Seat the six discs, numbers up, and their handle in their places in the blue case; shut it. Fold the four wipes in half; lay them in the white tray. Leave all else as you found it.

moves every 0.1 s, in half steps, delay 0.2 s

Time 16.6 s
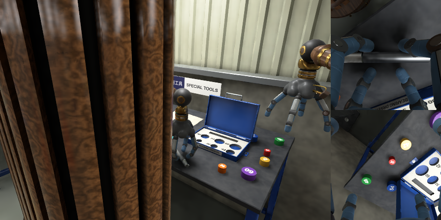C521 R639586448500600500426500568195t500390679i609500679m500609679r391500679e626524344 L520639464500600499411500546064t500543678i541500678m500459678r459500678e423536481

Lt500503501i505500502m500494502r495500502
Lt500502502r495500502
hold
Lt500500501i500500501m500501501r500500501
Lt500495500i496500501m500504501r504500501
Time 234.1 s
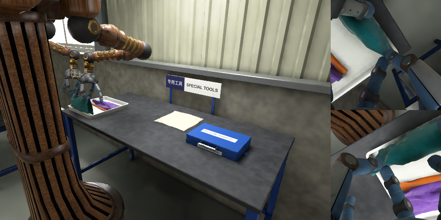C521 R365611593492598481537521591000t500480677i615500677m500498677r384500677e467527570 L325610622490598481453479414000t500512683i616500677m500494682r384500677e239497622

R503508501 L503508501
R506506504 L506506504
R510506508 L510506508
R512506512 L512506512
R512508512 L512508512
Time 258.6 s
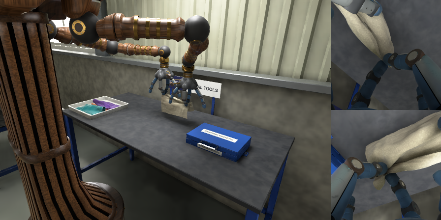C521 R536609567501600500539500592000t500490675i616500677m500510674r384500677e531498471 L499600597500600500454500411000t500507675i616500677m499490672r384500677e402526635

R418490529 L418490527e438502546
R406498534 L405500533500500500500e425512548
R404498535502500499500 L404500535e423512544
R407500532 L407500532503500501500e423508539
R408498529503498501500 L408498529e422506536
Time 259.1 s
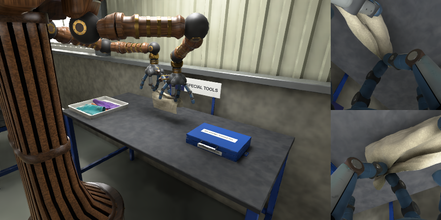C521 R519605573501600500539499592000t500490675i616500677m500510674r384500677e531495477 L482596603501600500454501411000t500507675i616500677m499490672r384500677e387525647

R408498529 L408498529501502502500e418508533
R407498532 L408500534e415508530
R406498534 L406500534501500502500e413506527
R405498533502500499500 L408500534e412498525
R407500532 L407500532500500500500
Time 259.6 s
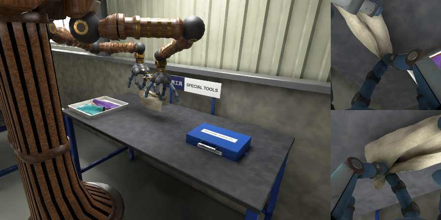C521 R492605583501600502538498592000t500490675i616500677m500510674r384500677e529497490 L455596613502600502453503412000t500507675i616500677m499490672r384500677e363527657

R407498532e481516573 L407498532
R407498532503500501500e478514572 L409498531501500502500
R409498531e475516571 L409498531503500501500
R408500529e472518572 L409500531
R408500529502498499500e468518574 L409500531
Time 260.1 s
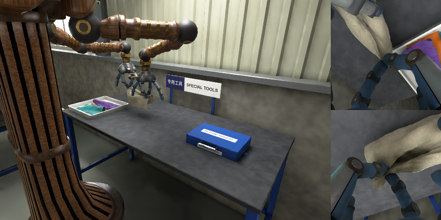C521 R469605591502600503539496592000t500490675i616500677m500510674r384500677e525500509 L432596621502600503453503412000t500507675i616500677m499490672r384500677e336528662

R409498531e462516577 L409498531501500502500
R409498531e458518576 L410498528
R409498531503500501500e456514573 L410498528503502501500
R410500528 L410500530
R410498528 L410498530
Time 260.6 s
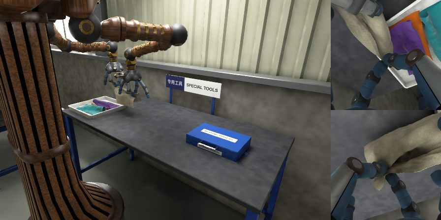C521 R442605601502600504538495592000t500490675i616500677m500510674r384500677e515503529 L405596631503600504452505412000t500507675i616500677m499490672r384500677e307525661

R410498528502500499500e444514570 L410498530500500500500e397482463
R410498530e439510570 L412498529e400476460
R410498530503498501500e438512566 L410498528503500501500e404476454
R410498528503498501500e435514560 L410498528e406478448
R413498527e434514557 L413498527e413480445
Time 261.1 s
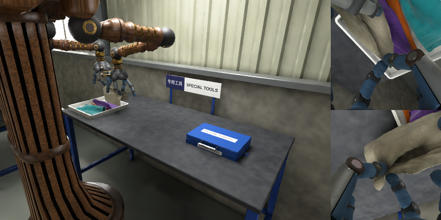C521 R419605609503600505538494592000t500490675i616500677m500510674r384500677e501507549 L383596639504600505452506413000t500507675i616500677m499490672r384500677e277521651

R426500521503500501500e442512546 L428498520e427480452
R442500513 L442500513
R451502509 L452502511
R454502510 L454500510
R451502509 L451500509
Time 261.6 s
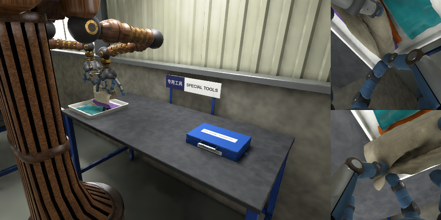C521 R396605617503600506537493593000t500490675i616500677m500510674r384500677e485510563 L360596646504600506451507413000t500507675i616500677m499490672r384500677e256516637

R451502509502500499500e457506526 L451502509
R467508504e467504519 L468510506
R486516502e484510507 L486516502
R498520501e490516502 L496518500
R497520499e489510505 L497518499
